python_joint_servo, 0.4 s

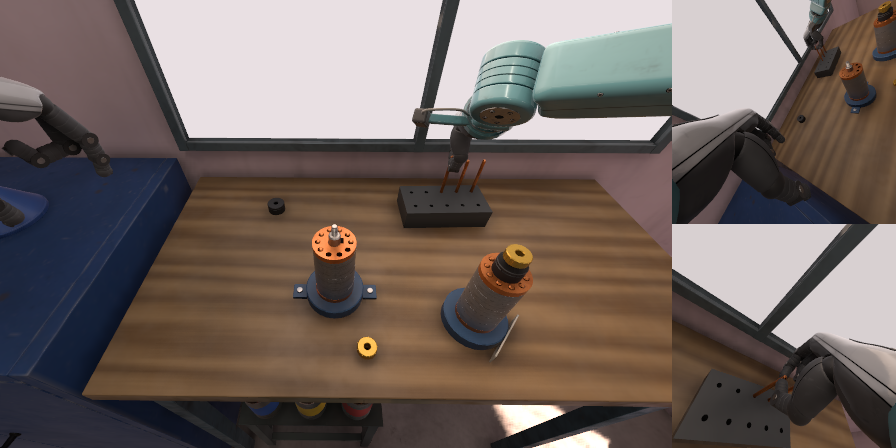R joints 130 32 -124 95 67 -63 89, 646 -206 954, 9 -3 -100, 95 -31 9, 0, tips 18 36 106, 19 53 107, 6 43 69. L joints 149 81 -104 127 104 -76 19, 419 288 1078, 0 0 -100, -87 50 0, 48, tips 15 -3 124, 15 -90 125, 6 -44 74. Torso joints 212. Base. Head 1 46. Camera 190 1 1266, 69 1 -72, 2 -100 0
right.servo_j([2.261, 0.553, -2.156, 1.658, 1.174, -1.108, 1.551])
right.gripper.move(0.000)
right.move_thumb(0.018, 0.036, 0.106)
right.move_index(0.019, 0.053, 0.107)
right.move_middle(0.006, 0.043, 0.069)
left.servo_j([2.609, 1.411, -1.815, 2.216, 1.817, -1.326, 0.339])
left.gripper.move(0.048)
left.move_thumb(0.015, -0.003, 0.124)
left.move_index(0.015, -0.090, 0.125)
left.move_middle(0.006, -0.044, 0.074)
torso.move(0.212)
base.move(0.000, 0.000, 0.000)
head.move(0.017, 0.804)

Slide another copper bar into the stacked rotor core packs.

right.servo_j([2.400, 0.518, -2.103, 1.682, 1.323, -1.246, 1.548])
right.move_thumb(0.019, 0.042, 0.104)
right.move_index(0.020, 0.049, 0.105)
right.move_middle(0.006, 0.044, 0.065)
left.gripper.move(0.049)
left.move_middle(0.006, -0.044, 0.073)
